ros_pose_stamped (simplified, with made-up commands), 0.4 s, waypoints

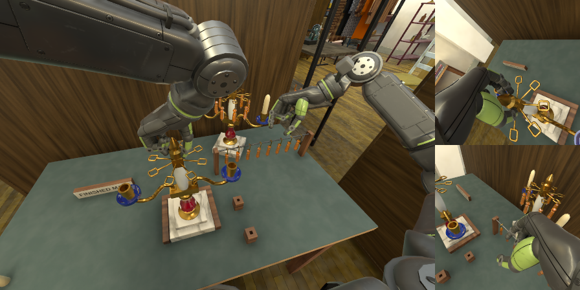R 440 -305 280, -25 43 -87, 87 50 0, 20, tips 15 22 125, 15 71 126, 7 44 74, -10 40 66, -22 39 60. L 383 -1 317, 0 0 -100, -58 -82 0, 27, tips 15 -24 124, 24 -67 125, 6 -66 125, -10 -40 66, -21 -39 59. Base. Head -15 42. Camera 102 -25 571, 72 -19 -67, -26 -97 0
right_pose: {position: {x: 0.4404, y: -0.3053, z: 0.2800}, orientation: {x: -0.484, y: -0.836, z: -0.128, w: 0.225}}
right_gripper: {position: 0.0200}
right_thumb: {thumb_x: 0.0149, thumb_y: 0.0224, thumb_z: 0.1247}
right_index: {index_x: 0.0151, index_y: 0.0713, index_z: 0.1256}
right_middle: {middle_x: 0.0067, middle_y: 0.0436, middle_z: 0.0736}
right_ring: {ring_x: -0.0101, ring_y: 0.0403, ring_z: 0.0662}
right_little: {little_x: -0.0217, little_y: 0.0395, little_z: 0.0596}
left_pose: {position: {x: 0.3832, y: -0.0014, z: 0.3168}, orientation: {x: -0.953, y: 0.304, z: 0.000, w: 0.001}}
left_gripper: {position: 0.0272}
left_thumb: {thumb_x: 0.0148, thumb_y: -0.0243, thumb_z: 0.1240}
left_index: {index_x: 0.0241, index_y: -0.0667, index_z: 0.1251}
left_middle: {middle_x: 0.0064, middle_y: -0.0662, middle_z: 0.1251}
left_ring: {ring_x: -0.0098, ring_y: -0.0404, ring_z: 0.0659}
left_little: {little_x: -0.0214, little_y: -0.0390, little_z: 0.0595}
base: {forward: 0.0000, left: 0.0000, turn_left: 0.000}
head: {pan: -0.263, tilt: 0.731}

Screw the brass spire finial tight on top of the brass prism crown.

right_pose: {position: {x: 0.4403, y: -0.3048, z: 0.2803}, orientation: {x: -0.484, y: -0.836, z: -0.128, w: 0.225}}
right_gripper: {position: 0.0199}
right_thumb: {thumb_x: 0.0149, thumb_y: 0.0219, thumb_z: 0.1248}
right_index: {index_x: 0.0150, index_y: 0.0710, index_z: 0.1256}
right_middle: {middle_x: 0.0066, middle_y: 0.0437, middle_z: 0.0738}
right_little: {little_x: -0.0217, little_y: 0.0396, little_z: 0.0590}
left_pose: {position: {x: 0.3831, y: -0.0009, z: 0.3170}, orientation: {x: -0.821, y: 0.571, z: 0.001, w: 0.001}}
left_gripper: {position: 0.0219}
left_thumb: {thumb_x: 0.0148, thumb_y: -0.0233, thumb_z: 0.1240}
left_index: {index_x: 0.0242, index_y: -0.0608, index_z: 0.1251}
left_middle: {middle_x: 0.0063, middle_y: -0.0586, middle_z: 0.1251}
left_ring: {ring_x: -0.0098, ring_y: -0.0404, ring_z: 0.0658}
left_little: {little_x: -0.0211, little_y: -0.0390, little_z: 0.0593}
base: {forward: -0.0001, left: 0.0000, turn_left: 0.000}
